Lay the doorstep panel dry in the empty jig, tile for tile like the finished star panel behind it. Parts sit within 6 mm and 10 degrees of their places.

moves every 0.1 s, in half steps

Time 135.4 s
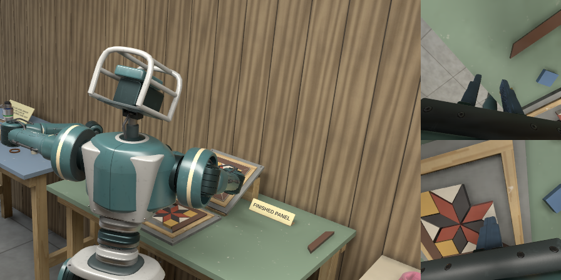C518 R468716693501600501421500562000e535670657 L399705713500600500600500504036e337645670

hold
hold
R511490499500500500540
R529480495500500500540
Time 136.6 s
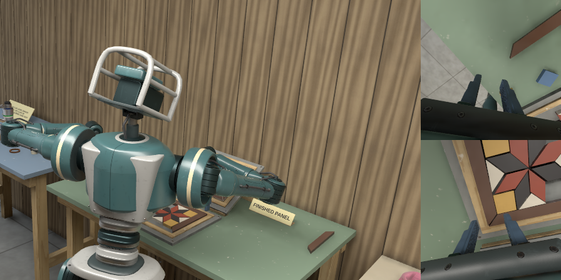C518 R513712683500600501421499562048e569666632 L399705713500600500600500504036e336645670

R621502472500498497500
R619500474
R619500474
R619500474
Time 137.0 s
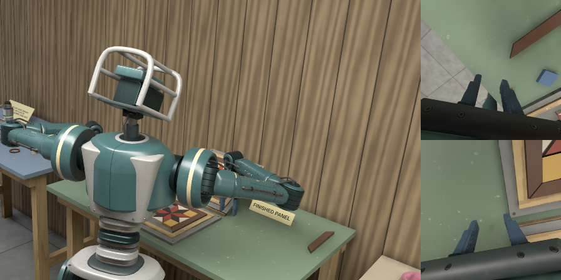C518 R539712677500600500421500561048e580661613 L399705713500600500600500504036e336645670

R619500474
R619500474
R619500471
R619500471
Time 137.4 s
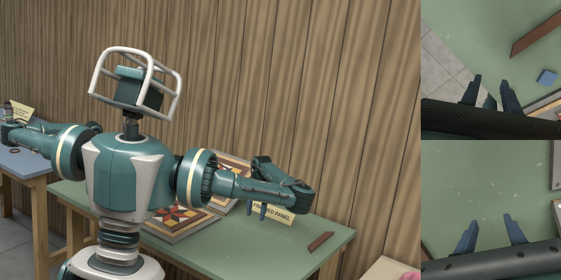C518 R565712671500600500421500561048e585655597 L399705713500600500600500504036e336645670

R619500474
R619500474
R619500471
R621500472
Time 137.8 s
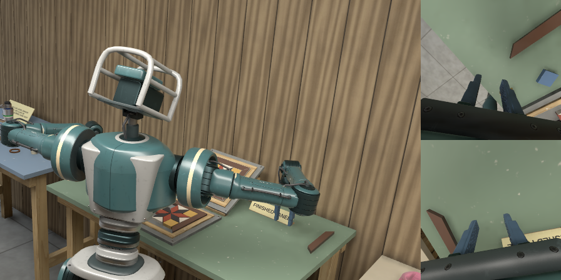C518 R591712665499600500421500561048e586652589 L399705713500600500600500504036e336645670

R619502474
R615504473
R601512475
R583518481
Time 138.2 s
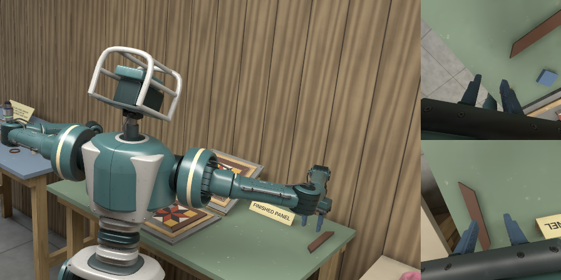C518 R615713659499600500421499561048e586652589 L399705713500600500600500504036e336645670

R551522489e501502518
R524522498
R507514501
R500506500498498499500
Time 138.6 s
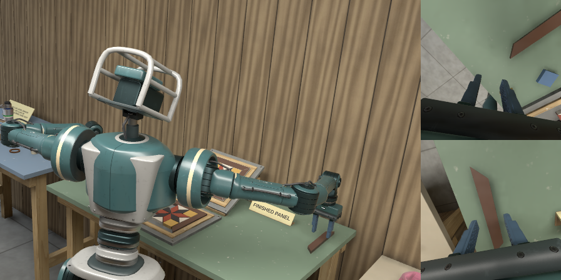C518 R622717657499600500421499561048e585653592 L399705713500600500600500504036e336645670

hold
R499500502500500500500
R500504500500500500490
R500520500
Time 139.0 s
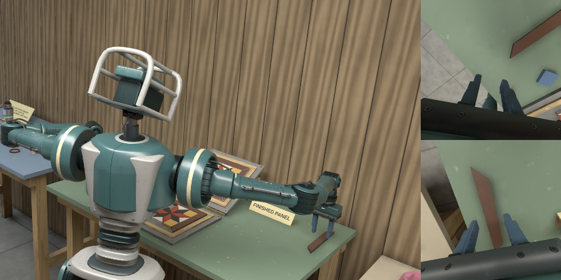C518 R622718657499600500421500561048e585653592 L399705713500600500600500504036e337645670

R499536502
R499532502
R500516500501500498485
R500506500
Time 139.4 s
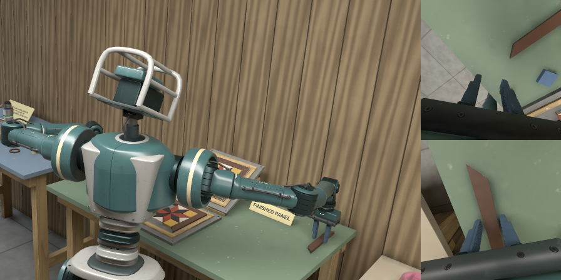C518 R622723658500600500420500561029e585655593 L399705713500600500600500504036e337645670

hold
hold
R500498500
R500484500
R496466499500498500500
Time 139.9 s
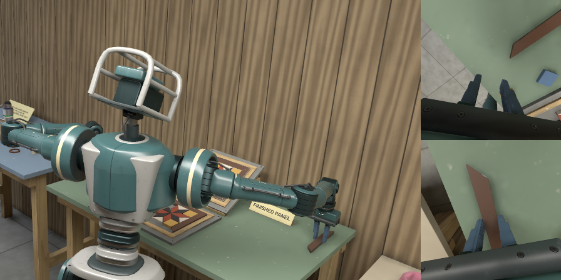C518 R622723658500600500420500560026e585654593 L399705713500600500600500504036e337645670

R470450502500484500500
R439444506500468500500
R410460508500452500500
R391482509499442502500
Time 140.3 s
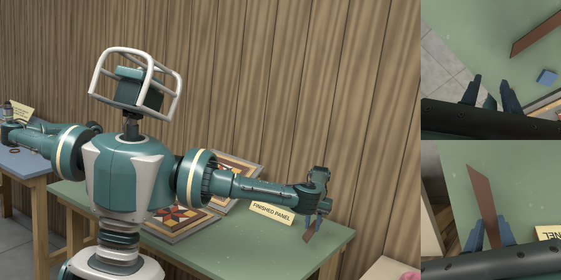C518 R610712659501600500409501542026e586650587 L399705713500600500600500504036e337645670

R384496509499438502500
R386498510500438503500
R386500510500438503500
R383500510499438502500
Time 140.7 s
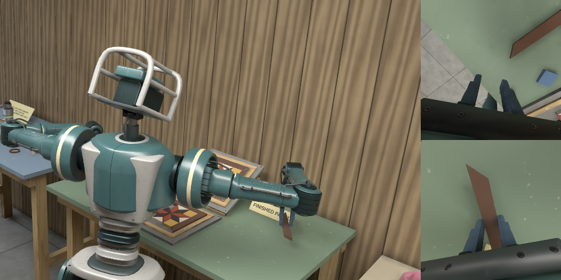C518 R586712660500600500400500497026e586650585 L399705713500600500600500504036e337645670

R383500510500436500500
R383500510500436500500
R385500512499438502500e498514542
R385500514499440502500e495516555
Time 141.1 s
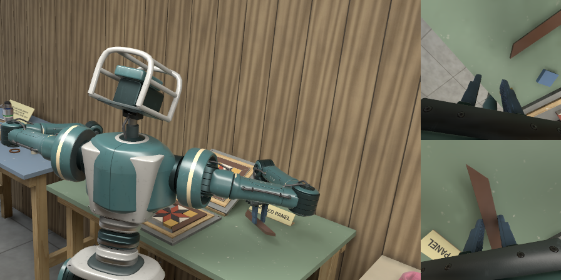C518 R561712663501600500413501451026e585653591 L399705713500600500600500504036e337645670

R387500518500440500500
R388500524500438500500
R390500531500438503500
R390500534500438503500
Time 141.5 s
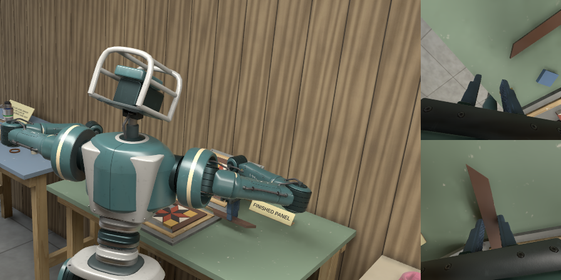C518 R537712668501600500444500417026e582659608 L399705713500600500600500504036e337645670

R392498538500438500500
R392498540500438500500
R393500543500440500500
R393500543502440501500
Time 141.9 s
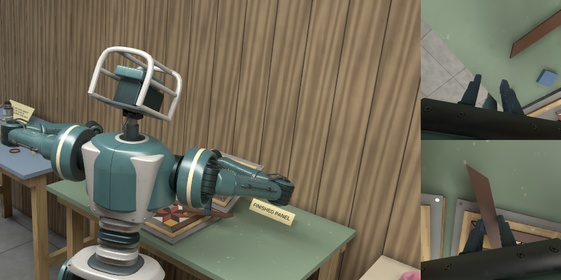C518 R513712676501600500487500401026e572664629 L399705713500600500600500504036e337645670

R393498543502438501500
R394498542500438500500
R394500542500438500500
R394500542500438503500
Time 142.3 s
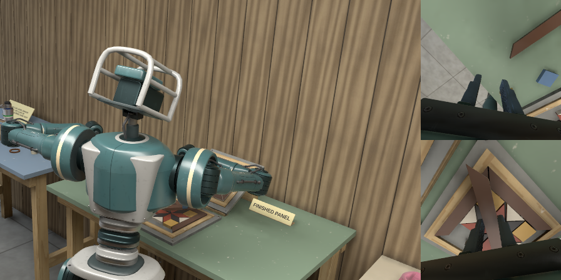C518 R490712686502600500534499406026e555664648 L399705713500600500600500504036e337645670

R394500542500438503500
R397500541502440501500
R409504536502448501500
R428508530500458500500
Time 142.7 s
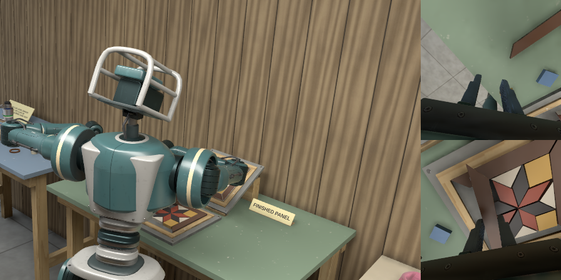C518 R468712694501600500571499429026e535662660 L399705713500600500600500504036e337645670

R458516518500474500500
R484520508502490501500
R497514500502498501500
hold
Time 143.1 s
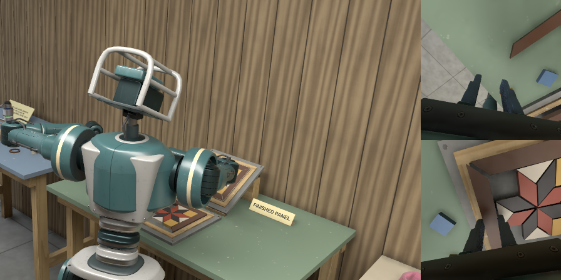C518 R463716697501600500579499438026e529663661 L399705713500600500600500504036e337645670

hold
R501502498
R501504496
R500508497
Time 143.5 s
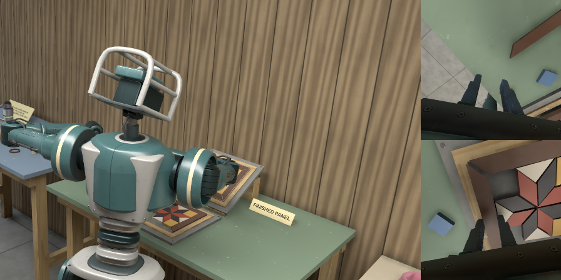C518 R463717696501600500579499438026e529663661 L399705713500600500600500504036e337645670

R500512500
R500512500
R500512500
hold
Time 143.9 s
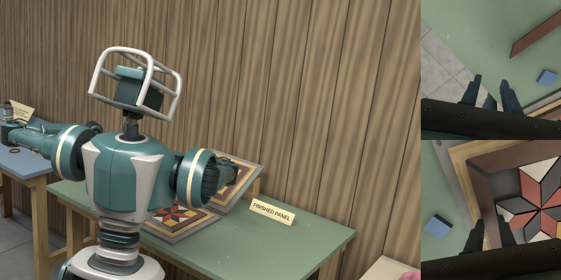C518 R463719696501600500579499438026e529664661 L399705713500600500600500504036e337645670

hold
hold
R500500500500500500510 L502500507500492500528
R499498502500500500507 L505500516500482500500
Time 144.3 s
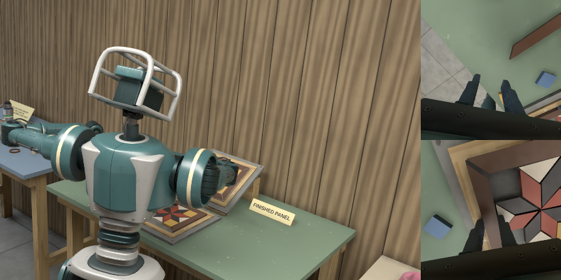C518 R463719696501600500579499438031e529665661 L399705714500600500600500508045e337645671

R499486502 L511500531500468500500
R504468501500500500540 L516500545500454500500
R522444497500500500540 L519500553500446500500
R546430493500500500540 L520500556500442500500
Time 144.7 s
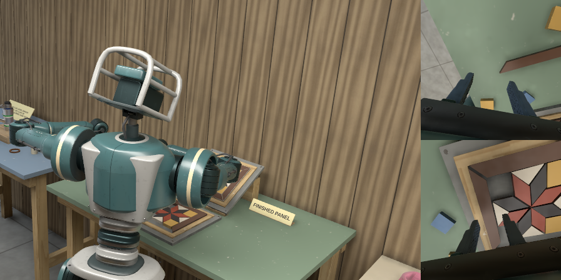C518 R466710696501600501579499438048e531661661 L403705723500600500591500542064e342646677

R578444487500500500540 L520500556502440501500
R602468483500500500540 L519500558502440501500
R614488480498500499540 L520500559500440500500
R614498480498500499539 L520498559500440500500
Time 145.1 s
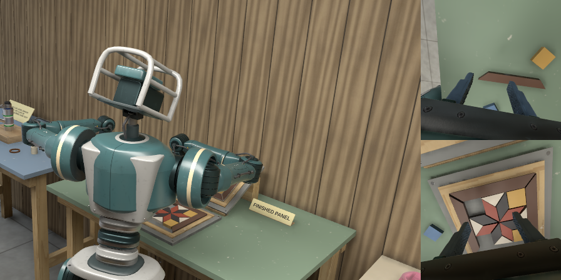C518 R488704692501600500579499438084e549657654 L407705736500600499563501577064e350648684

R614500480 L519500558502440501500
R614500480 L520500556502440501500e541496529
R614502480 L520500556501440498500
R614502480500500500500 L520500559501442498500
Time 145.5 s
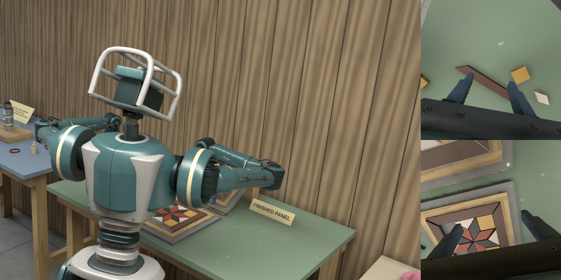C518 R512704688501600500579499438110e566656640 L411705748500600499523501597064e359648691

R614500480 L520504559502442501500
R616500481 L519508558502440501500
R616500481 L520516556502440501500
R614500480 L518526555500444500500
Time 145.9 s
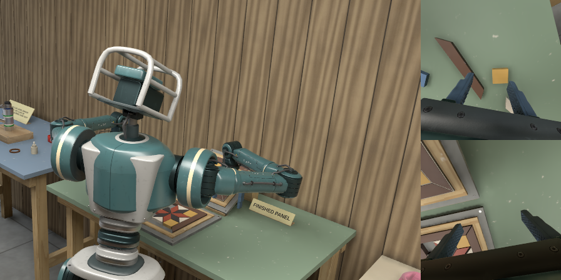C518 R537704684500600500579500438110e578654622 L416707760499600499479501598064e372649697

R614500480 L516540545500454500500
R612500480 L511548534502464501500
R596500484 L505544519503480500500
R578500487 L501530508503492500500
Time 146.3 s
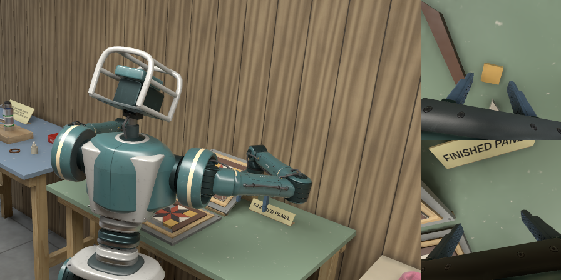C518 R559704680500600500579500438110e583651609 L418716766500600500457500590064e383653700

R553498491 L500516503
R532500495
R517500498
hold
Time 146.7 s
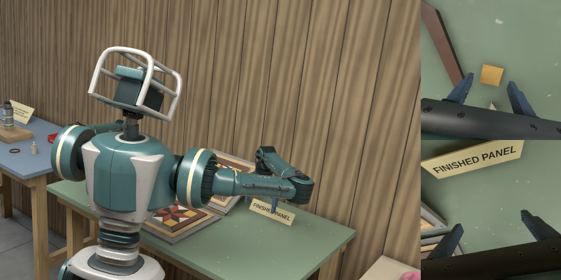C518 R566704679500600500579500438110e584651605 L418717767499600500457500590064e383654700

hold
hold
hold
L498518499500500500490
L498536499
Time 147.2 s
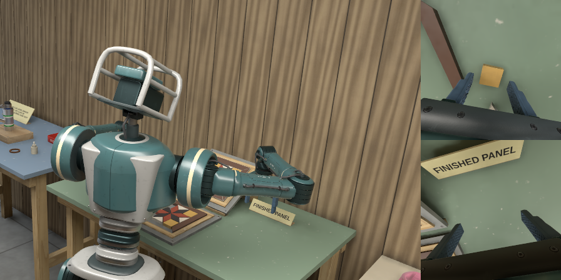C518 R566704679500600500579500438110e584651605 L418720767499600500457500590060e383655700

L498534499
L497518500500500500484
L500506500
hold
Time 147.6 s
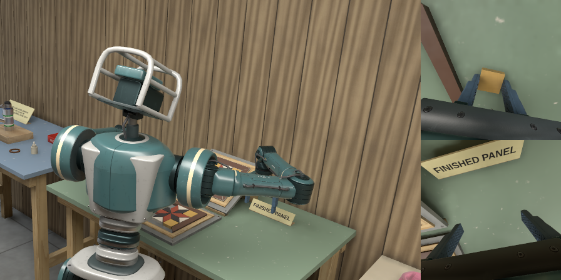C518 R566704679500600500579500438110e584651605 L417723767499600500457500590042e384657700

hold
L500498500
L500486500500500500497
L504470498
L520452480500496500500
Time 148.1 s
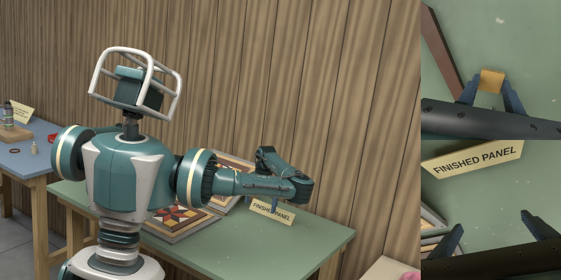C518 R566704679500600500579500438110e584651605 L418720766499600500457500590042e383655700

L539446459500492500500
L559460437500488500500
L572478424500484500500
L577494418497482500500
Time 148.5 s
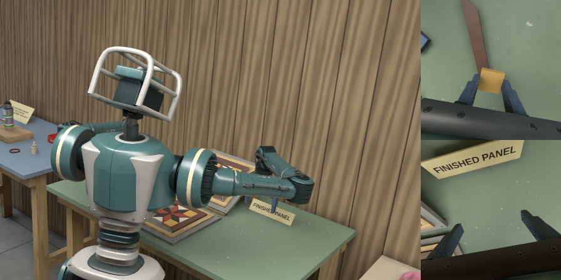C518 R566704679500600500579500438110e584651605 L429712754499600501450499586042e378652699

L579500417497482500500
L581502416498482499500
L581500416500482500500
L579500417500484500500
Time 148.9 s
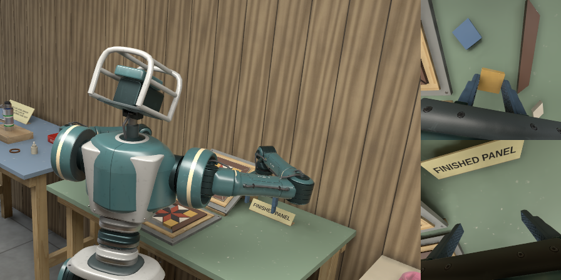C518 R566704679500600500579500438110e584651605 L446712736499600500438499579042e381654700

L579500417498484499500
L578500419498482499500
L578500419500482500500
L578500419500482500500
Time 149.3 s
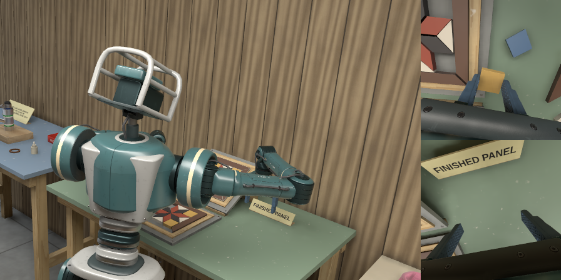C518 R566704679500600500579500438110e584651605 L463712718499600501429499571042e390656701

L576502422498484499500e565504505
L566506432498486499500
L552510447500488500500
L530516468
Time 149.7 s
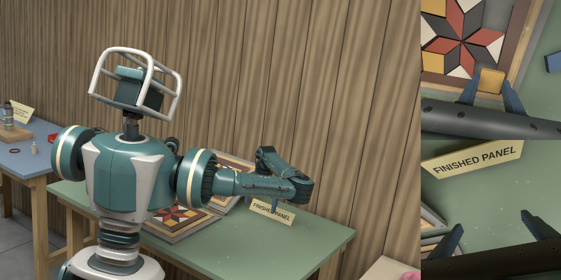C518 R566704679500600500579500438110e584651605 L478713703499600500422499562042e402658701

L511518489500498500500
L501514498
hold
hold
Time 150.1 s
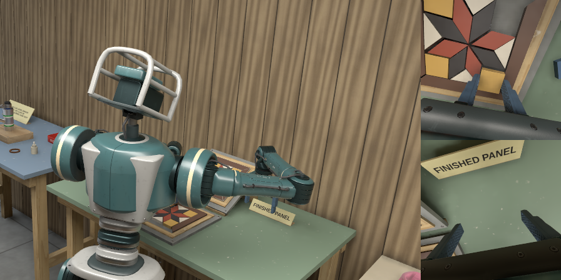C518 R566704679500600500579500438110e584651605 L479716702499600500421499562042e404659701

hold
L499504502
L499510502
L497516500
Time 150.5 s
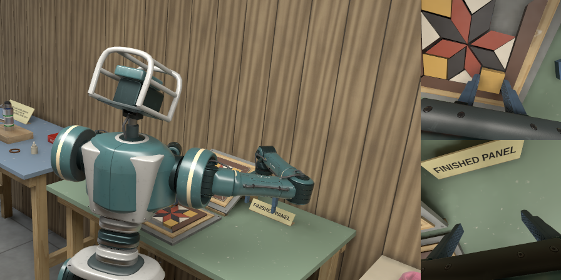C518 R566704679500600500579500438110e584651605 L479717702499600500421499562042e404660701

L498516499
L500510500
hold
L500500500
hold
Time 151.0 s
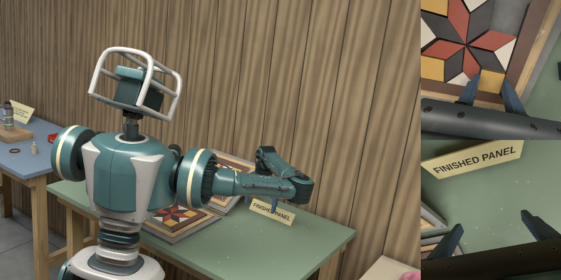C518 R566704679500600500579500438110e584651605 L479719702499600500421499562042e404661700

L500500500500500500508
hold
hold
hold
L498498499
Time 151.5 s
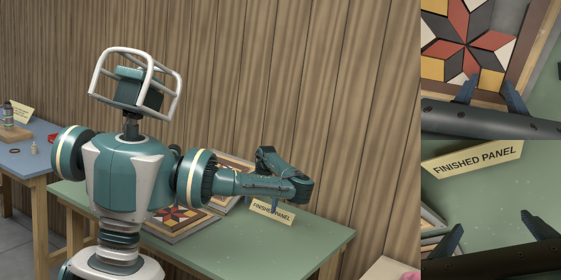C518 R566704679500600500579500438110e584651605 L479719702499600500421499562050e404661700

L501488493
L502480481500500500460
L507482445500500500460
L512490410500500500460
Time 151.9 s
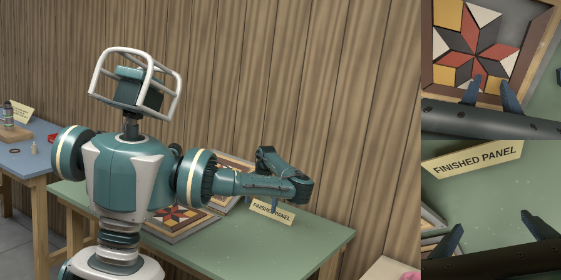C518 R566704679500600500579500438110e584651605 L480716694500600501421499562031e404660701

L512496390500502500464
L512498387
L511500397
L510502416
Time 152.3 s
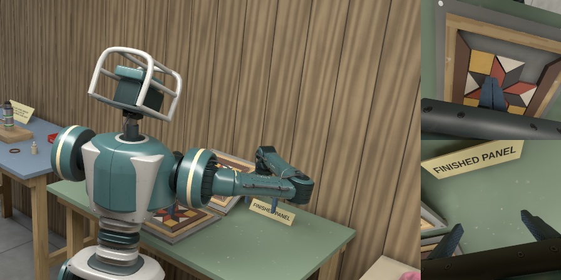C518 R566704679500600500579500438110e584651605 L482716671500600501422499562000e411663699

L507502442
L504502465
L502502484
hold
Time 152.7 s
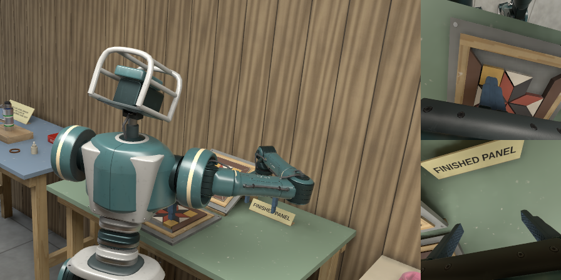C518 R566704679500600500579500438110e584651605 L483716664500600501422499562000e416665698

hold
hold
L499512502
L497522500
L498520499
